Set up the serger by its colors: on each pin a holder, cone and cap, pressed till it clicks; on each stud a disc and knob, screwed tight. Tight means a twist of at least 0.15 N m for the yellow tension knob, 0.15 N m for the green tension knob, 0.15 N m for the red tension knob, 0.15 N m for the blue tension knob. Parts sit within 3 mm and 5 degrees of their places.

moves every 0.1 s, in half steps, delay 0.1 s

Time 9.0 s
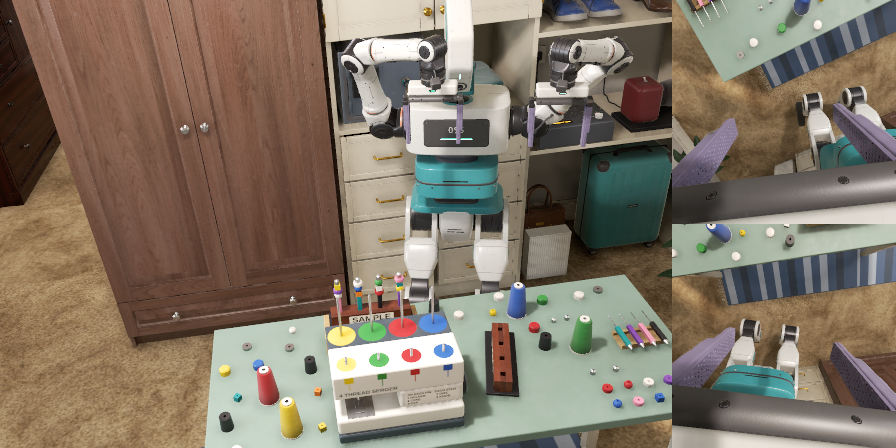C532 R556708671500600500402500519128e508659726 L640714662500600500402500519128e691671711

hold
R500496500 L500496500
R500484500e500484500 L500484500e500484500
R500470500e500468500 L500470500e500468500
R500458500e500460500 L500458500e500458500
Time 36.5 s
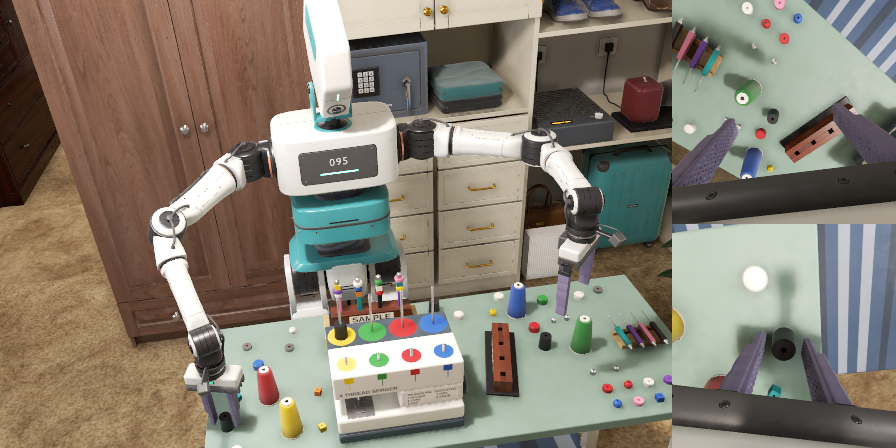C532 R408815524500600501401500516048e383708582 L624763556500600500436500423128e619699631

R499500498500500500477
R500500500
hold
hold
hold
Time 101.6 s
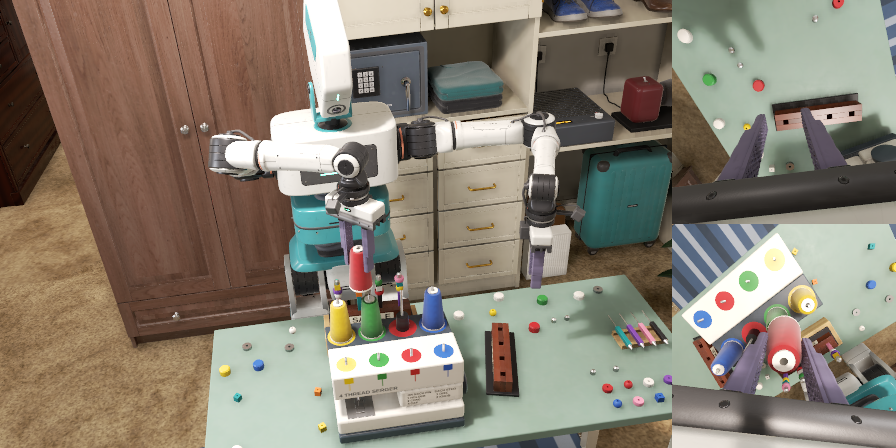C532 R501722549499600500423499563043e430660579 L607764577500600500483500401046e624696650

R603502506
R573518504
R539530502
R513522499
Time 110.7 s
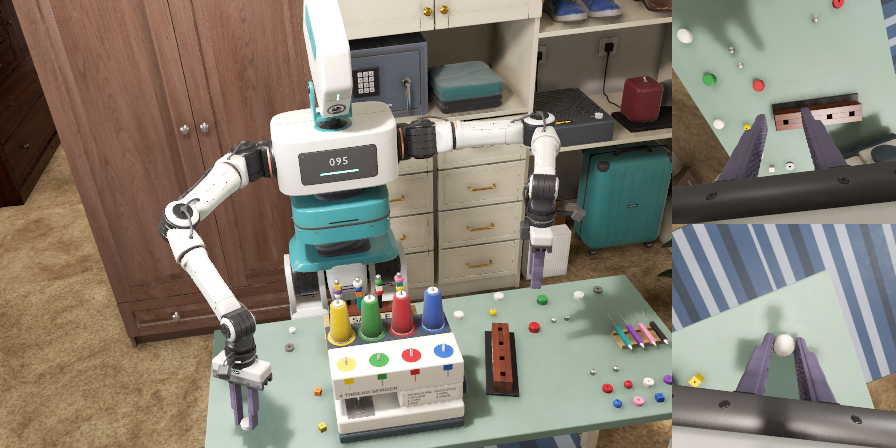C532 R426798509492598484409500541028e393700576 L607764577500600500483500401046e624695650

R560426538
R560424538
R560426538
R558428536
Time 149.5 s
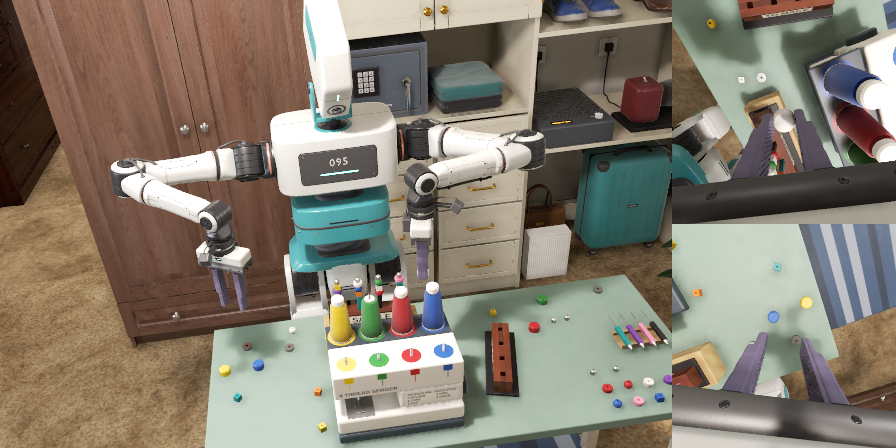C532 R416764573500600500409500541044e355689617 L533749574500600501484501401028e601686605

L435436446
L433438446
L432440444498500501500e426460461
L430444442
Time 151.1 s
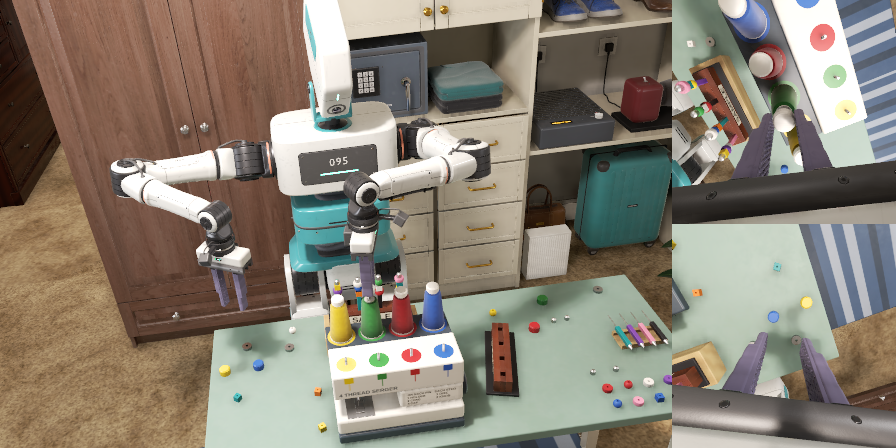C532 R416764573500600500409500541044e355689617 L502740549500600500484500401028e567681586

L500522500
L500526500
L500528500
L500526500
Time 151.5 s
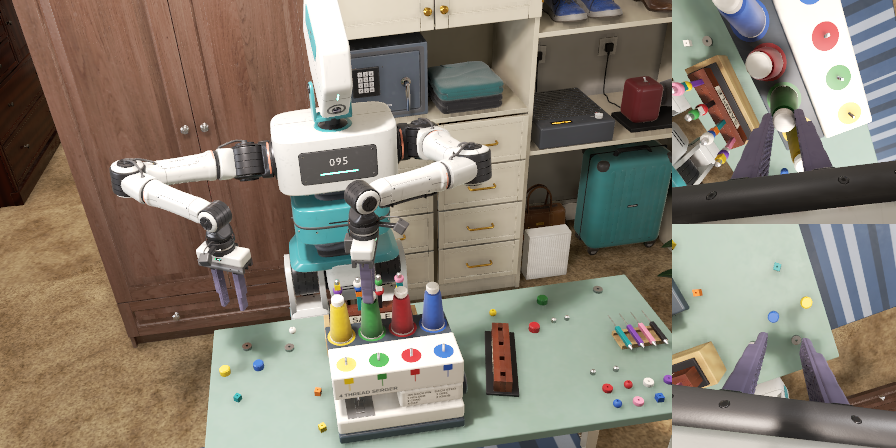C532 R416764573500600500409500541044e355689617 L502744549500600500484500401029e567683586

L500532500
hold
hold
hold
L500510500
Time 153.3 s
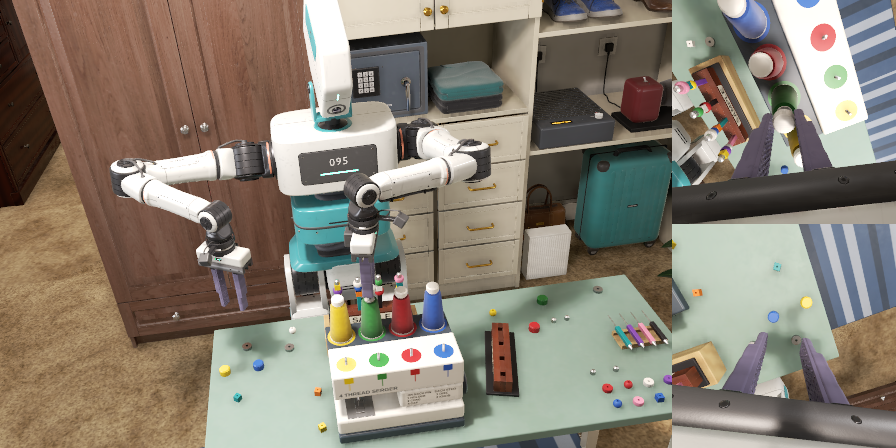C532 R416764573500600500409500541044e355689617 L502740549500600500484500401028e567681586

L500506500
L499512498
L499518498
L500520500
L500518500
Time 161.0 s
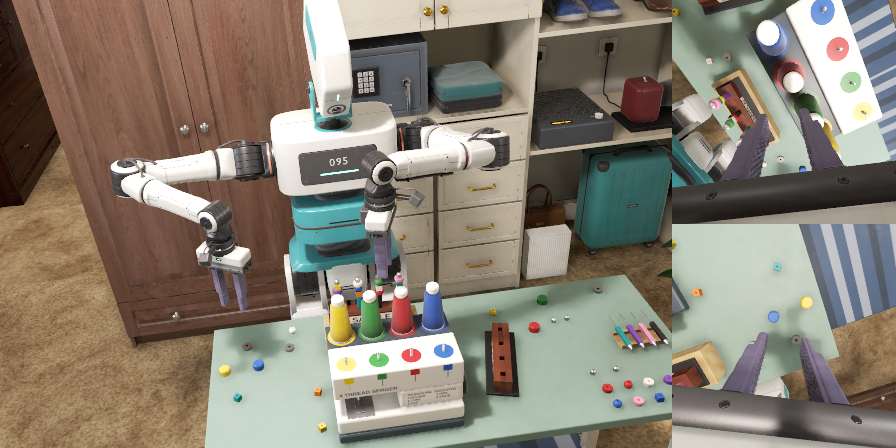C532 R416764573500600500409500541044e355689617 L514733560500600499474499403041e581678593

L573544567502512499500
L572550566502512499500
L567558562503512501500
L561566556503514501500e561530559
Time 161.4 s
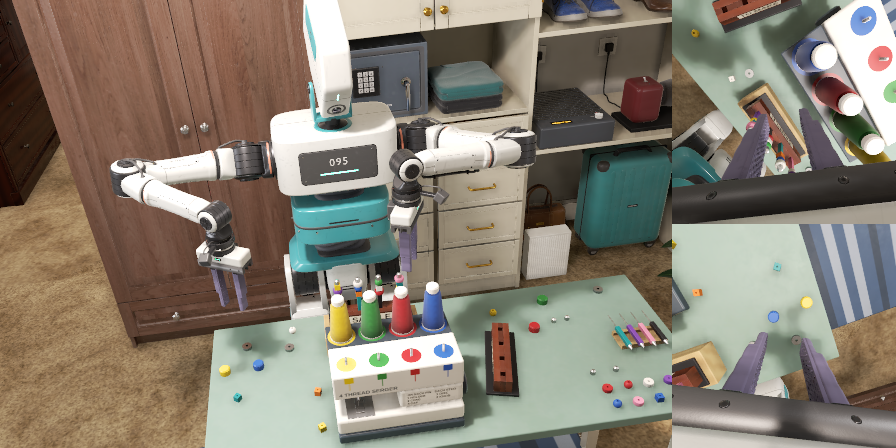C532 R416764573500600500409500541044e355689617 L530742574500600499465499406041e599684603

L555574550502514499500e551536555
L548582543502512499500e541538550
L540590537502512499500e531542542
L533594529502512499500e524542534
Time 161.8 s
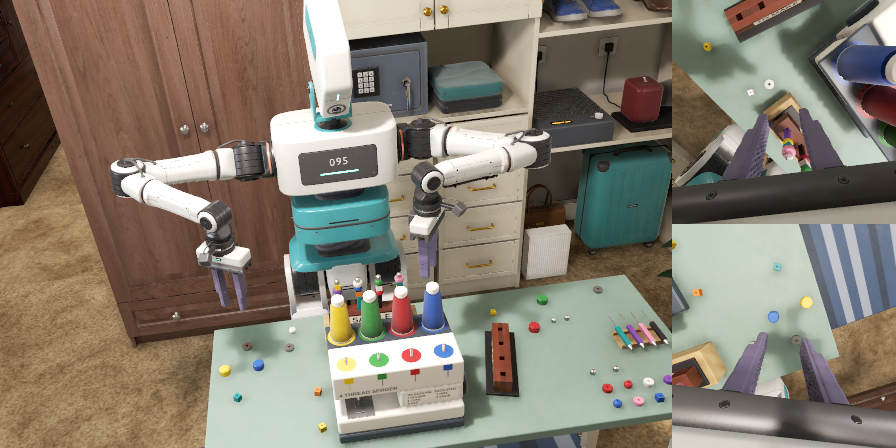C532 R416764573500600500409500541044e355689617 L542758585499600499456499410041e611692616

L524600523500512500500
L516602514500514500500
L509604506499514498500
L504604502499512498500
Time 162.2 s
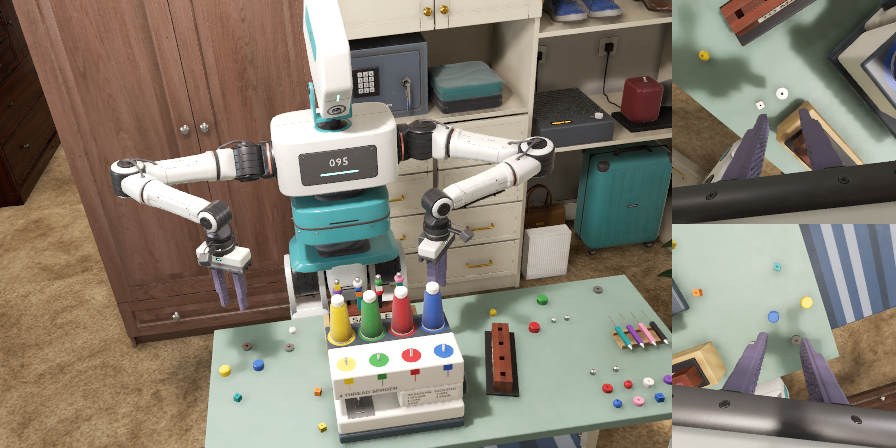C532 R416764573500600500409500541044e355689617 L547780591499600500447500415041e615702622

L501604502500512500500
L500604500500512500500e487538487
L500594500498510501500e484534486
L500576500498508501500
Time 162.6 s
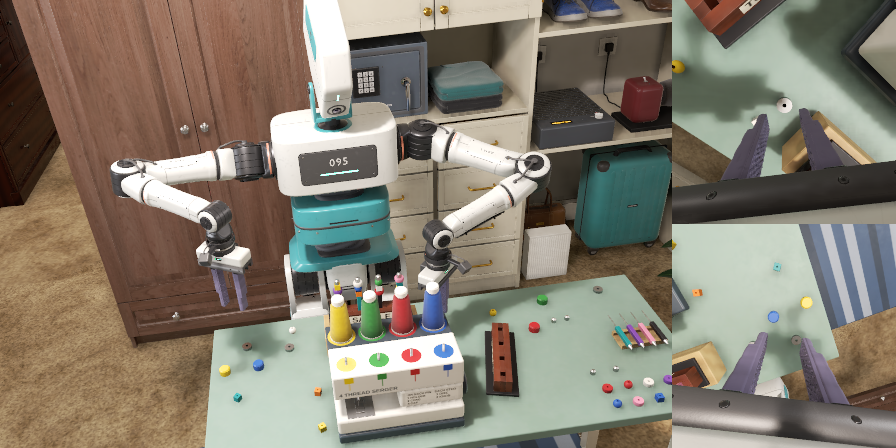C532 R416764573500600500409500541044e355689617 L548803591500600500439500420041e613711620

L500548500
L500520500500502500500
hold
hold
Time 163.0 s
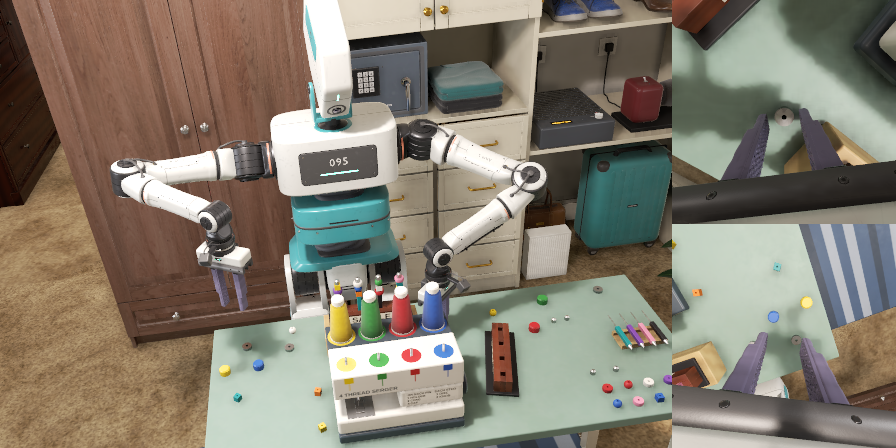C532 R416764573500600500409500541044e355689617 L548815591500600500436500423041e611716618

L500508500
L500516500
L500518500
L500514500
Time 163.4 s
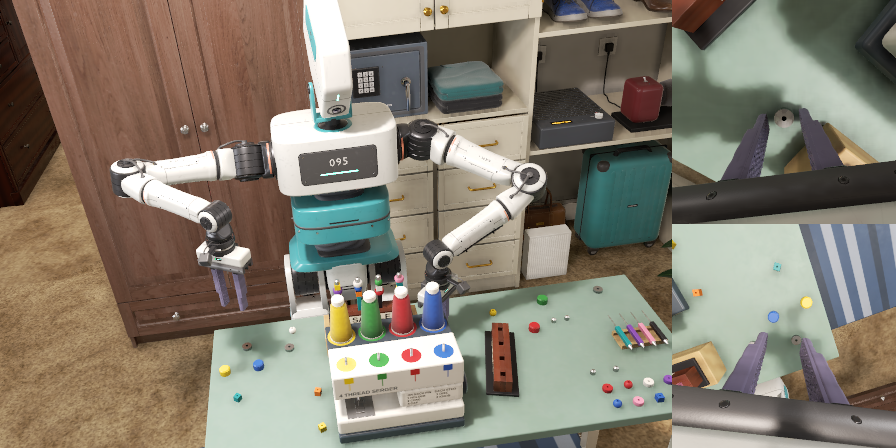C532 R416764573500600500409500541044e355689617 L548817591500600500436500423041e610717618

L500508500
hold
hold
L500500500500500500478
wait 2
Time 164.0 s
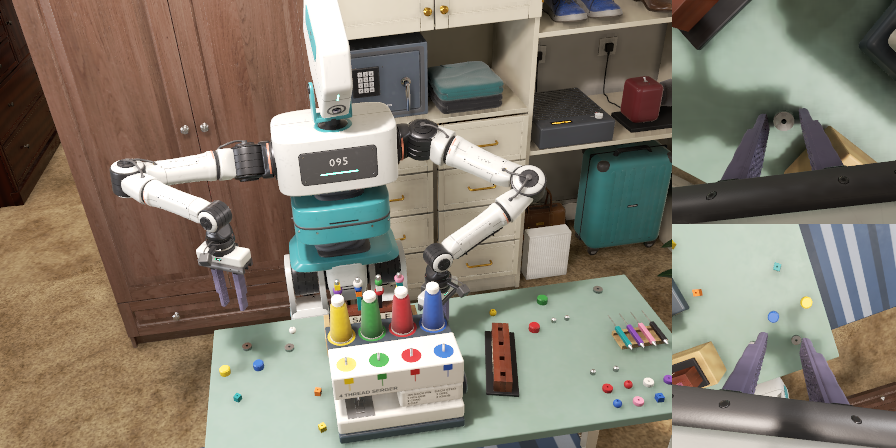C532 R416764573500600500409500541044e355689617 L548818591500600500436500423041e610718618

hold
hold
hold
L500500500500500500493
hold
L500500500500500500504
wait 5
L500474500
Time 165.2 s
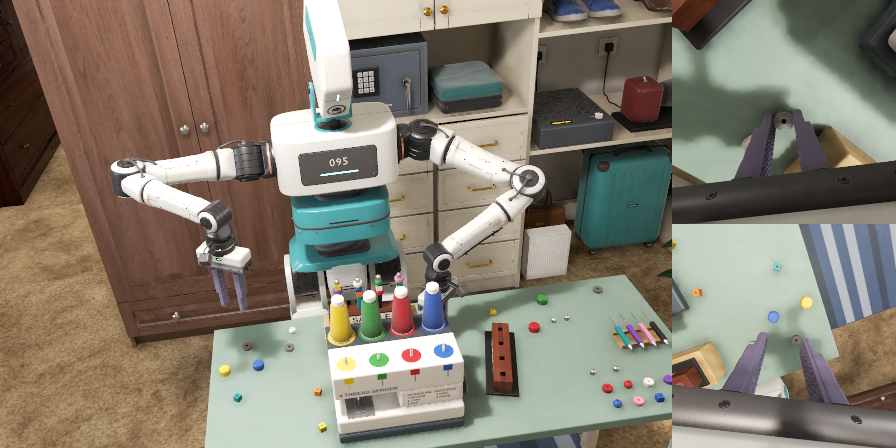C532 R416764573500600500409500541044e355689617 L548818591500600500436500423024e610718618

L500444500
L500418500
L500402500
L500394500
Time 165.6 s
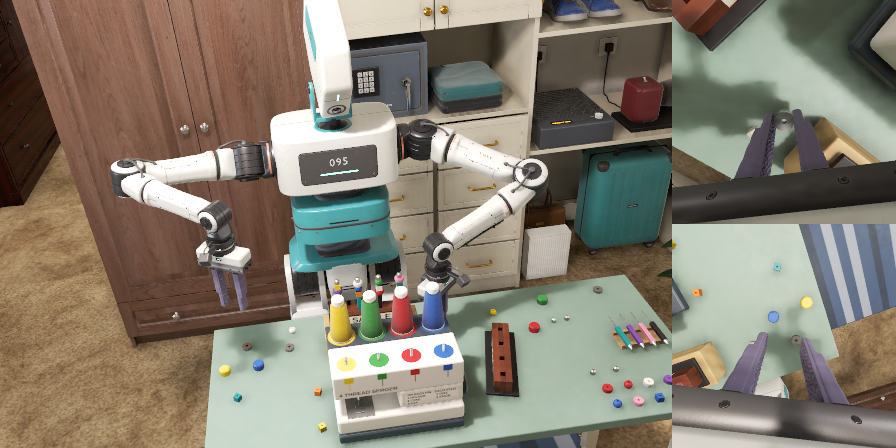C532 R416764573500600500409500541044e355689617 L548805591500600500436500423024e613711620

L500392500e510452508
L500392500e510448508
L500392500
L499392498
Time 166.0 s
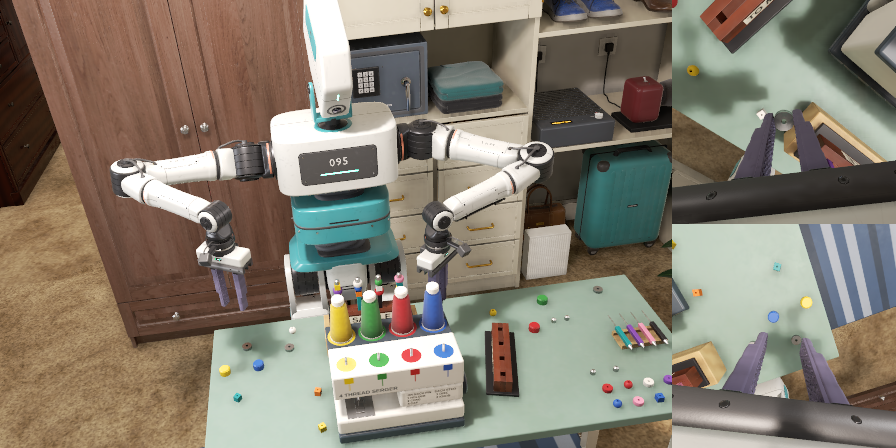C532 R416764573500600500409500541044e355689617 L548781591500600499436499423024e615700623

L500394496
L499394487
L498396475
L496402460e481454477
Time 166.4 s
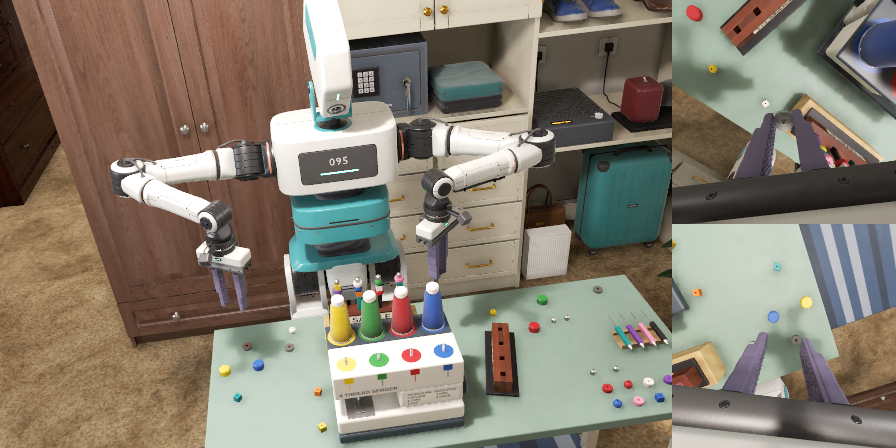C532 R416764573500600500409500541044e355689617 L548761590500600499436500423024e615694623

L493410443
L492422427
L492436415
L491454407
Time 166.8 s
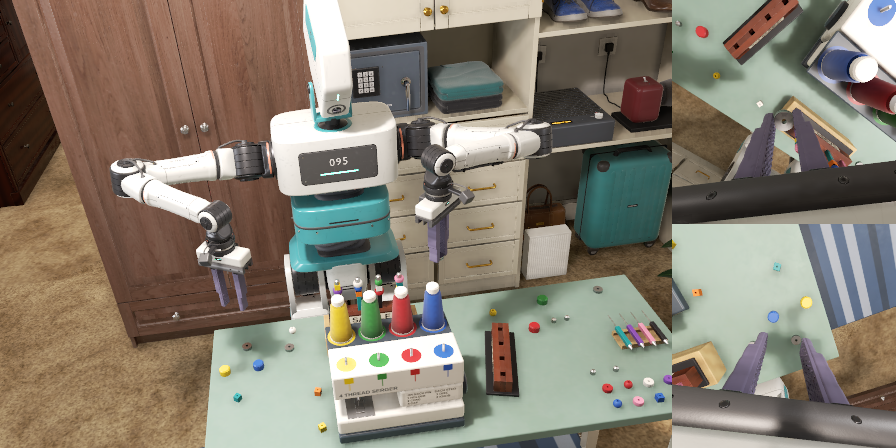C532 R416764573500600500409500541044e355689617 L547741578500600501436500423024e610685616

L491466399
L490480395e446482449
L488490392
L490504390
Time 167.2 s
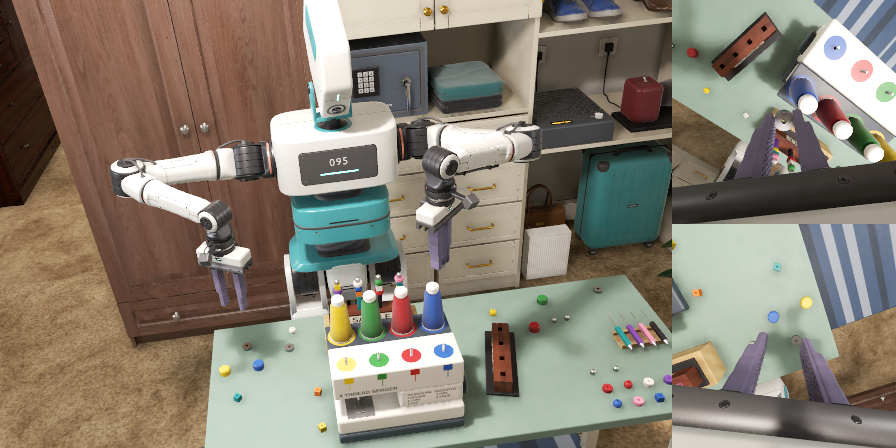C532 R416764573500600500409500541044e355689617 L545733557500600501436501423024e600681605

L490522395
L493544403
L494566416
L495586439
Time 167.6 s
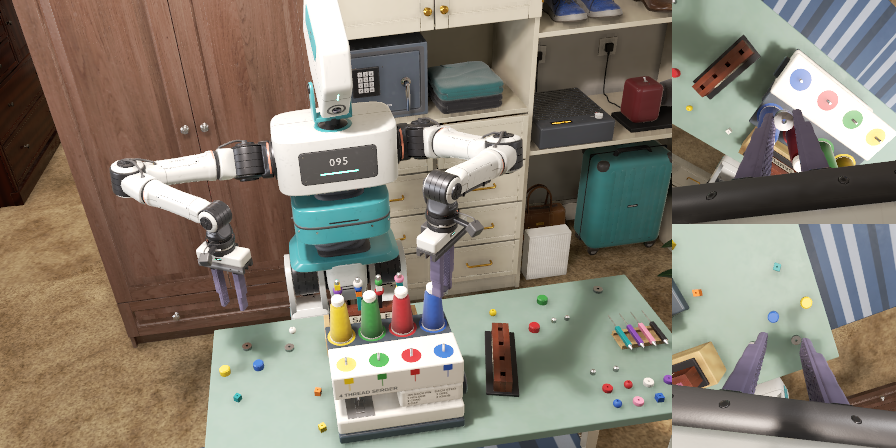C532 R416764573500600500409500541044e355689617 L543736535500600501436501423024e586683594

L497598462
L500588481
L503568493
L502538499
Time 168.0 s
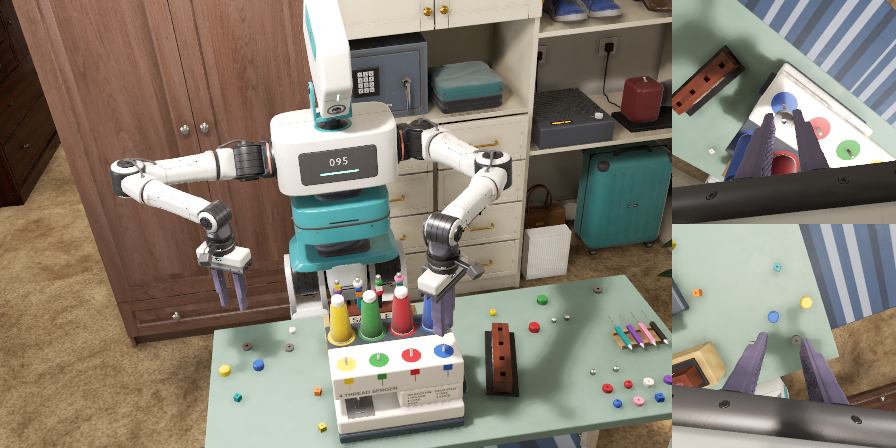C532 R416764573500600500409500541044e355689617 L542755525500600501436500423024e581691589

hold
hold
hold
L500506500
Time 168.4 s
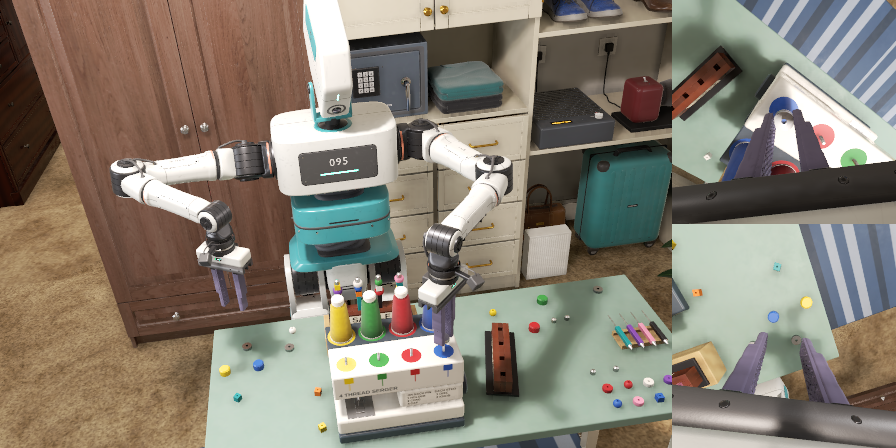C532 R416764573500600500409500541044e355689617 L542760525500600500436500423024e581694589

L498514501
L498520501
L500520500
L501522502
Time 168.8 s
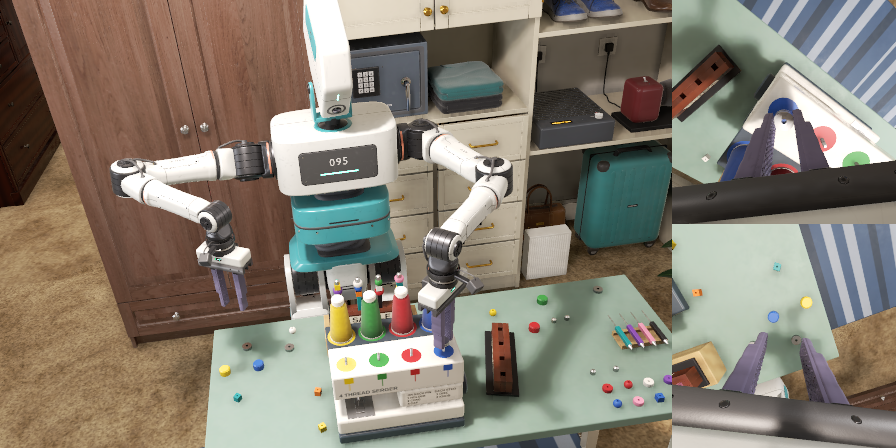C532 R416764573500600500409500541044e355689617 L542764525500600500436500423024e581695589

L500526500
L500522500
L500516500
L500508500
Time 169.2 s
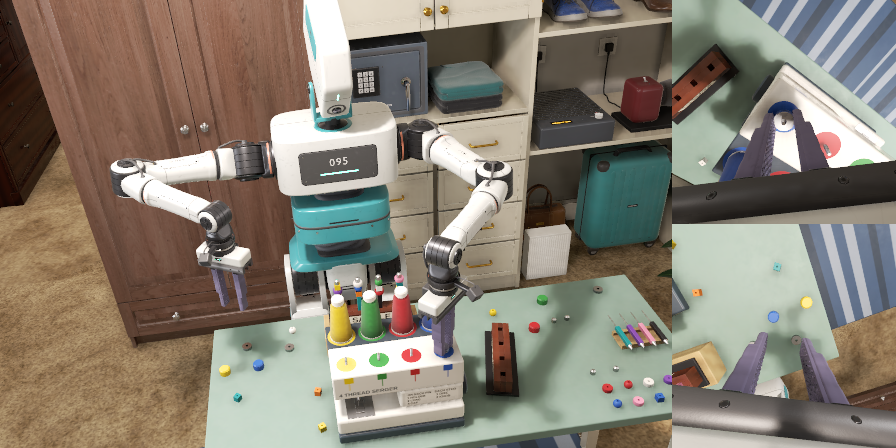C532 R416764573500600500409500541044e355689617 L542768525500600500436500423024e581698589

hold
hold
L500500500500500500514
hold
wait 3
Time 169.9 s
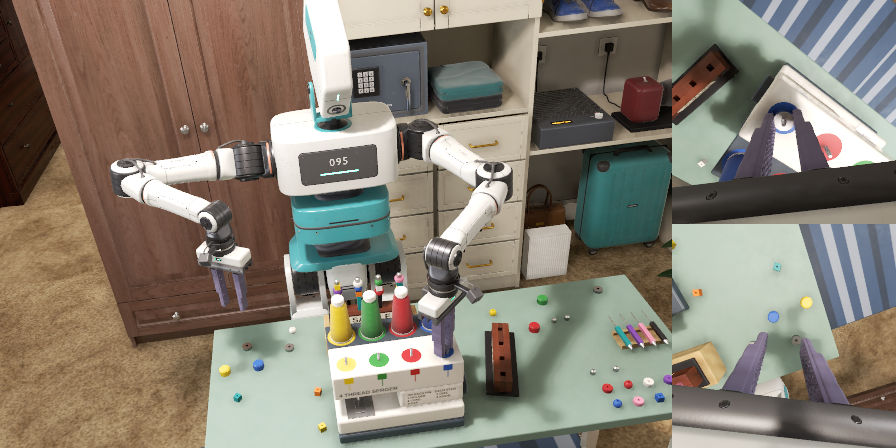C532 R416764573500600500409500541044e355689617 L542769525500600500436500423025e581698589

hold
L500496500
L503476501500498500500
L509452506500494500500
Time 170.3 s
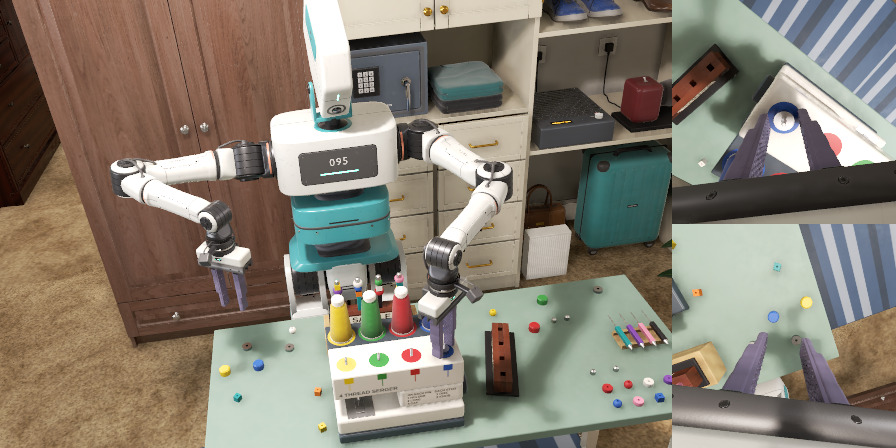C532 R416764573500600500409500541044e355689617 L542768525500600500436500423038e581698589

L529444524500490500500
L553450542500488500505
L573474556500488500500e575480552
L580500563500488500500
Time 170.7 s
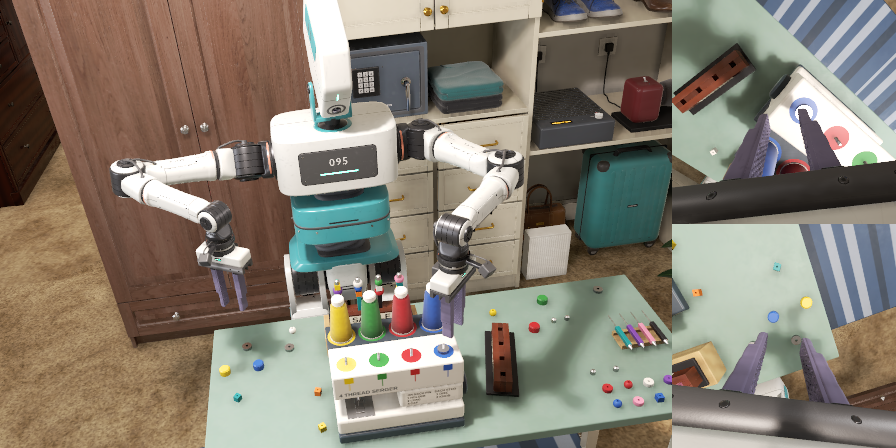C532 R416764573500600500409500541044e355689617 L550757532500600499442499418040e589693594

L581518565501488502500
L579528561503486501500
L579534561502486499500
L577536562502486499500
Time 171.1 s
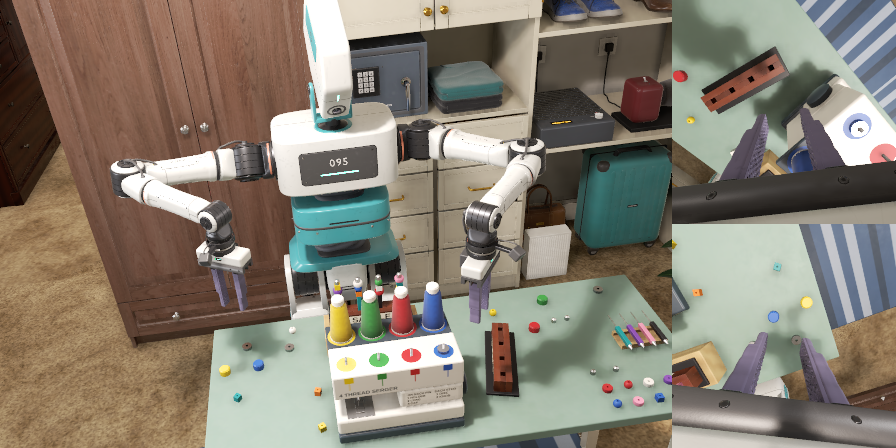C532 R416764573500600500409500541044e355689617 L568761546500600499451499413043e605693608

L577536562503488501500
L578538560502488499500
L578536560500486500500
L576536561500486500500
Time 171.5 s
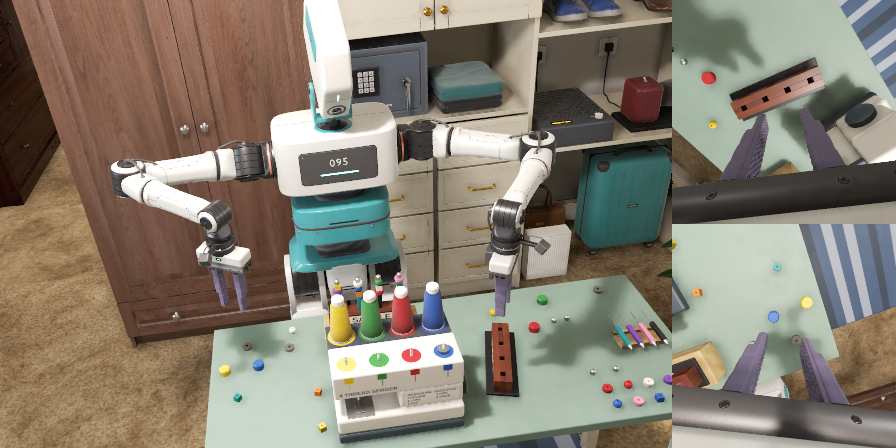C532 R416764573500600500409500541044e355689617 L584769559500600500460500409043e616697625

L576536561502488499500
L576536561502488499500
L578536560500486500500
L577536562500486500500
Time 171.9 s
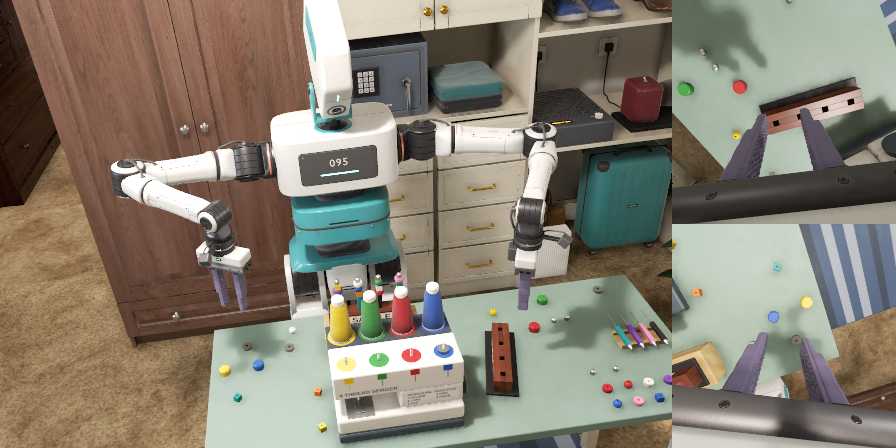C532 R416764573500600500409500541044e355689617 L601777573500600500469500405043e622700642

L577536562500488500500
L578536560500488500500
L578536560502486499500
L578536560502486499500
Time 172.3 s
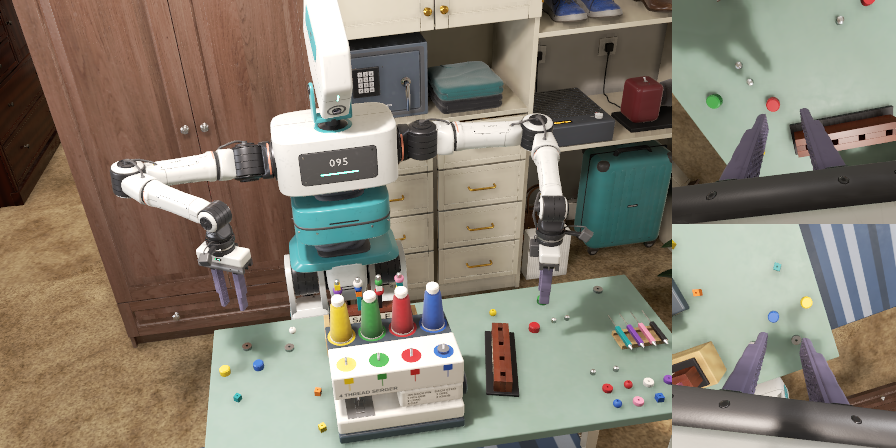C532 R416764573500600500409500541044e355689617 L618785586500600499478499402043e624701658

L578536560500488500500
L576536561500488500500
L577536562500486500500
L576536561500486500500
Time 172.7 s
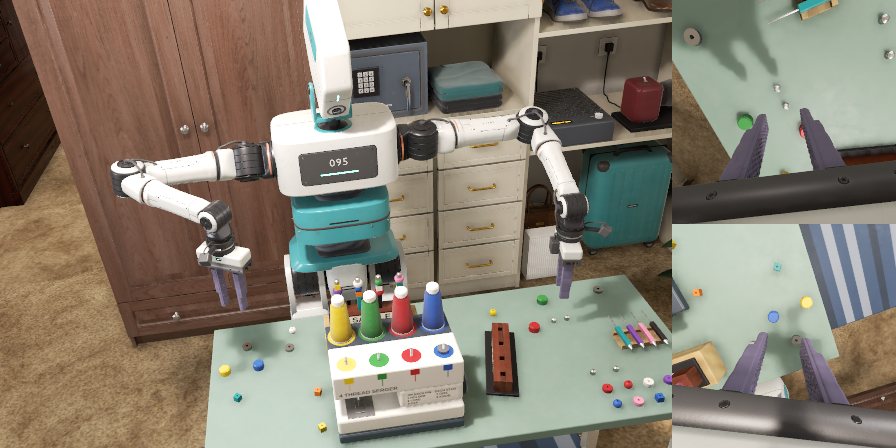C532 R416764573500600500409500541044e355689617 L635793600499600500488500401043e623700669

L578536560499486498500
L578536560501488497500
L576536561502488499500
L575538559500486500500
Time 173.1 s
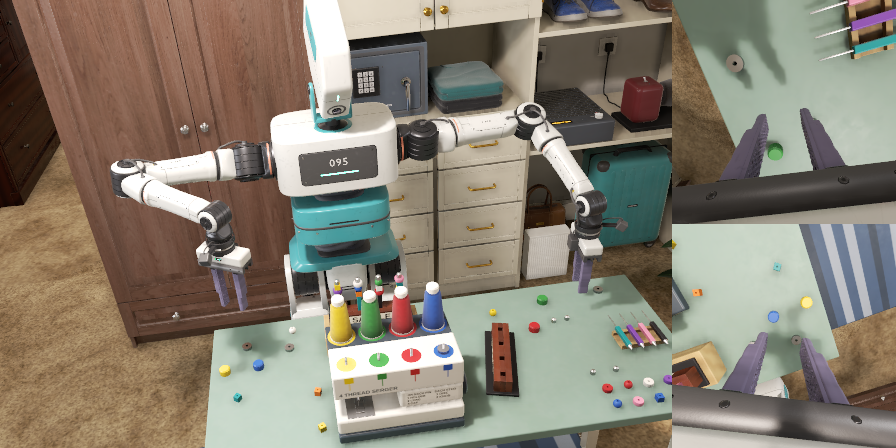C532 R416764573500600500409500541044e355689617 L652801613500600500498500400043e623699673

L575542559499486498500
L571544557499488498500
L552544541500490500500
L531540523502494499500
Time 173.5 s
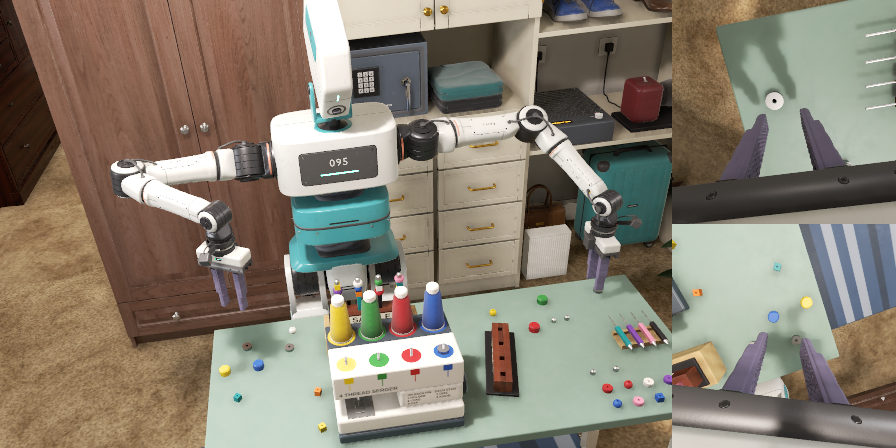C532 R416764573500600500409500541044e355689617 L667810626499600499508500400043e623700671

L515524509
hold
hold
hold
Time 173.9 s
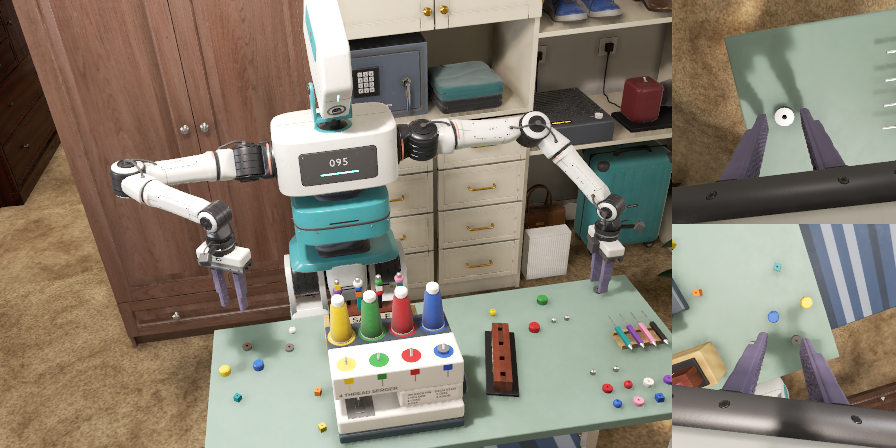C532 R416764573500600500409500541044e355689617 L670815628500600500510500400043e624702666

L499510498
L502518499
L500520500
L500514500
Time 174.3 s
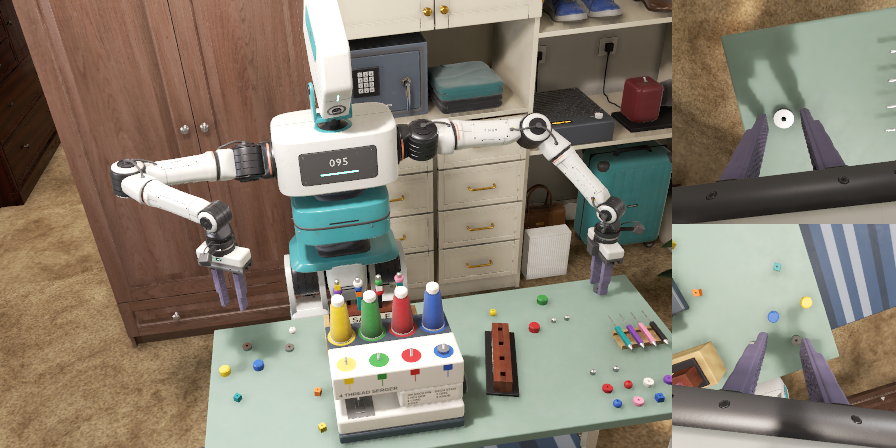C532 R416764573500600500409500541044e355689617 L670817628500600500510500400043e624703665

L500508500
hold
hold
L500500500500500500476
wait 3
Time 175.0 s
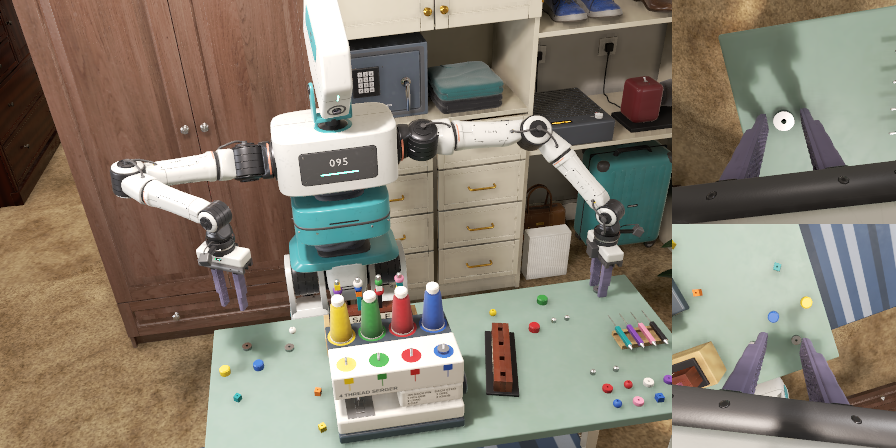C532 R416764573500600500409500541044e355689617 L670819628500600500510500400043e624703663

hold
hold
hold
hold
L492478495500500500493
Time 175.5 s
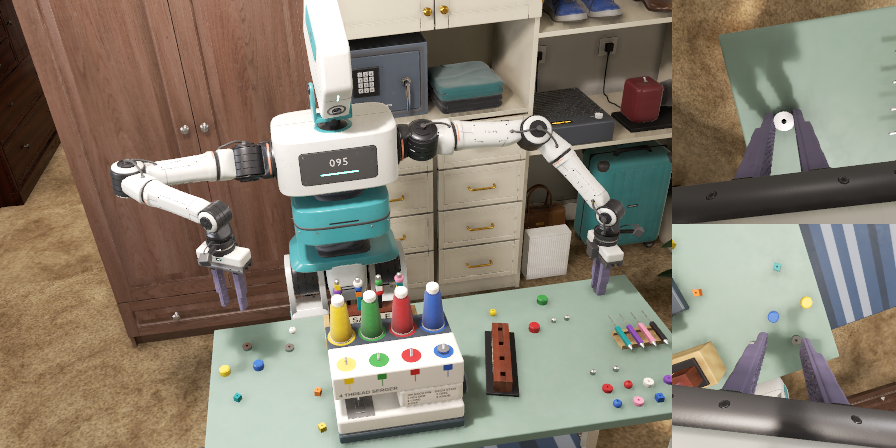C532 R416764573500600500409500541044e355689617 L670819628500600500510500400024e624703663

L484454489
L461442472500500500504
L437444457
L426446447
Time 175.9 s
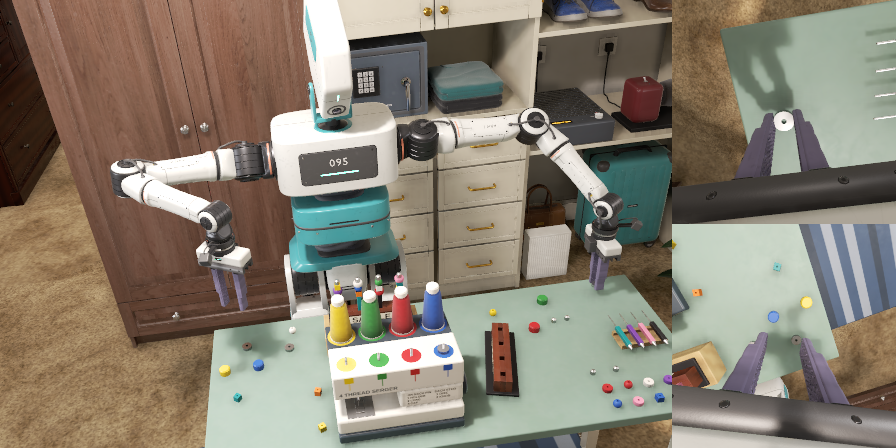C532 R416764573500600500409500541044e355689617 L666811625500600500510500400024e623700670

L423448445
L423450445
L421452446
L421452446
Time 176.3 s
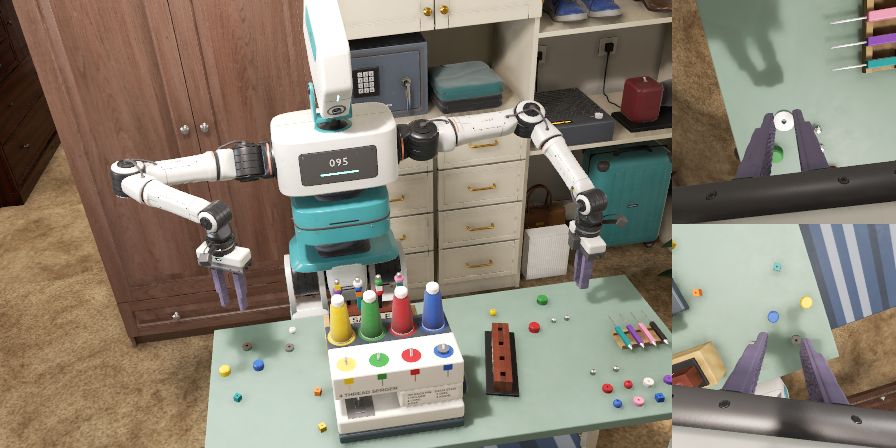C532 R416764573500600500409500541044e355689617 L647798611501600500510500400024e622698675

L421452446
L420452444
L420454444
L421454446
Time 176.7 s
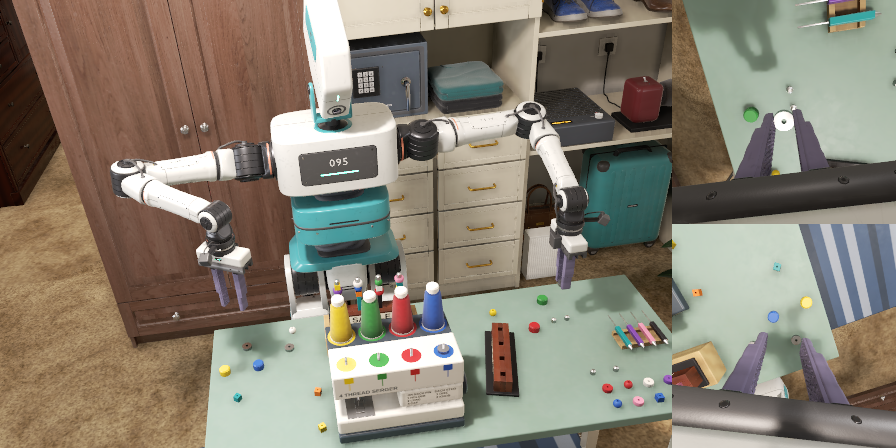C532 R416764573500600500409500541044e355689617 L632788601501600500510500400024e623698672

L421452446
L423452445
L422452443
L420454444
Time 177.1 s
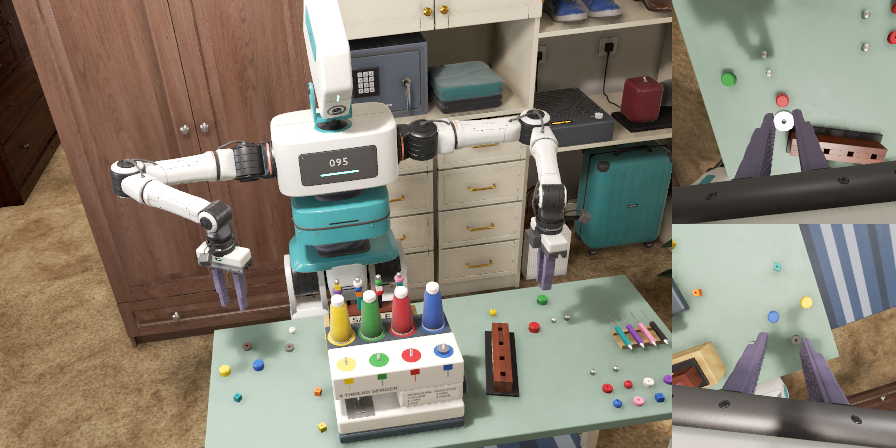C532 R416764573500600500409500541044e355689617 L613776587500600500510500400024e624701659

Re502500499 L421454446e497500431
L421452446e494494426
L423450445498500501500
L423454445
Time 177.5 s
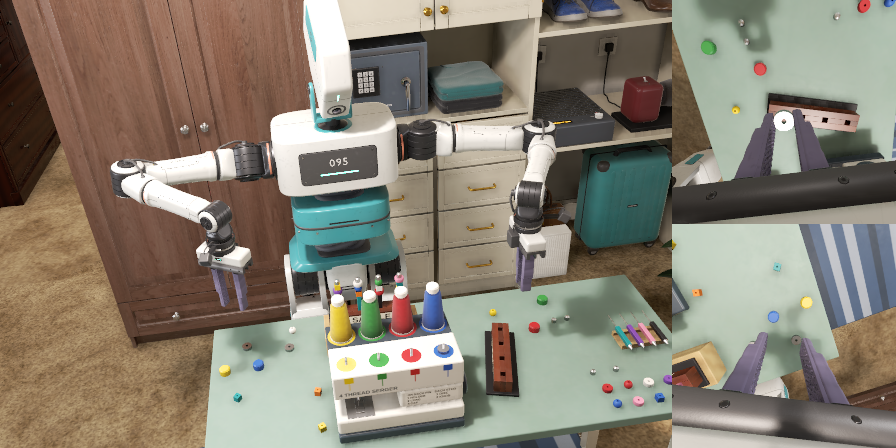C532 R416764573500600500409500541044e355689617 L598767576500600500510500400024e623700647

L420454444
L420452444
L421452446
L423452445
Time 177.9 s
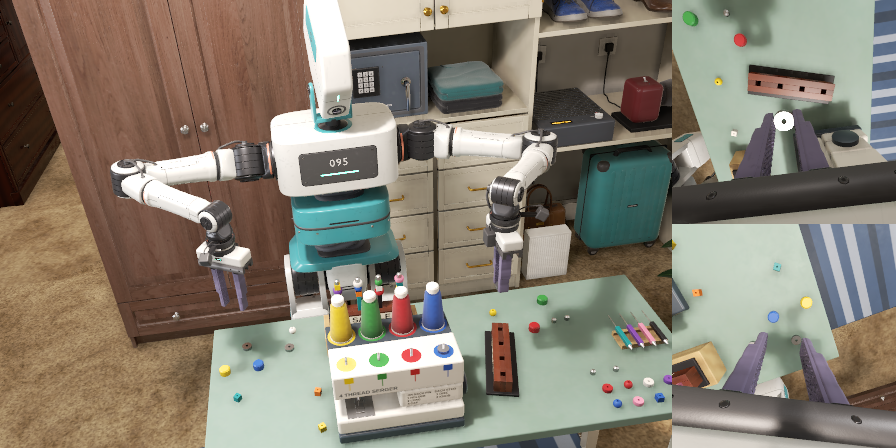C532 R416764573500600500409500541044e355689617 L579755563500600500510500400024e616698624

L423452445
L421452446e447470427
L421452446
L423452445
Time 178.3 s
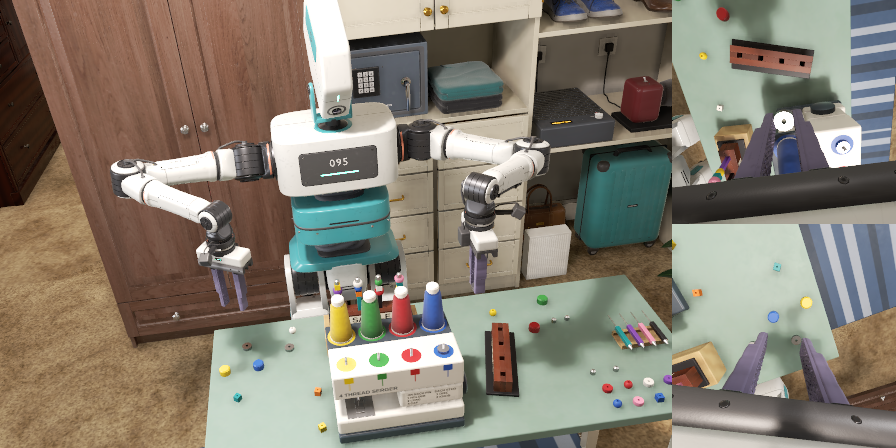C532 R416764573500600500409500541044e355689617 L564746552500600500510500400024e607694611

L423454445
L420456444e423456445
L417462444e413452448
L416476442
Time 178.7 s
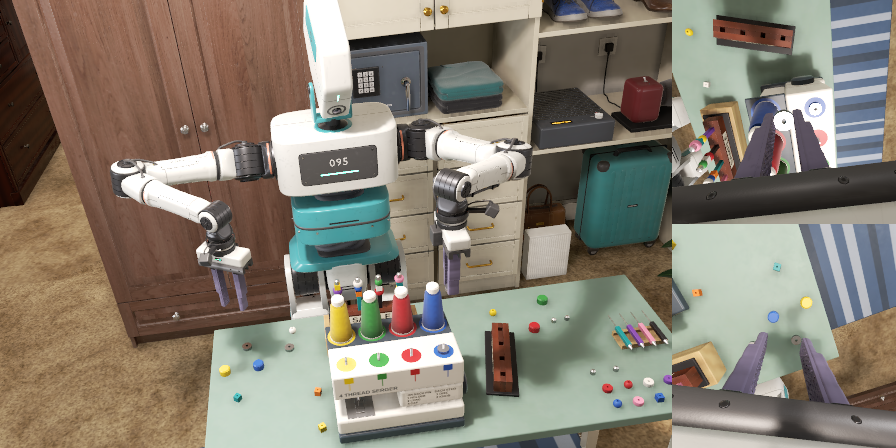C532 R416764573500600500409500541044e355689617 L546736540500600501510501400024e592687597

L418500441
L428536446
L443568458
L464592473
